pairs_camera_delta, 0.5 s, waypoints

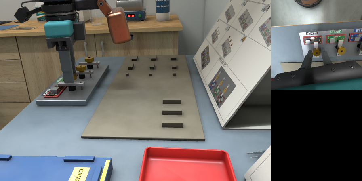R -147 -36 571, 5 92 38, -7 -38 92, 30. Camera 230, -5 -92 -38

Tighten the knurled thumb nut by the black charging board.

position x=+0 y=+0 z=+0 rotation rx=-3.6 ry=-64.1 rz=-26.8
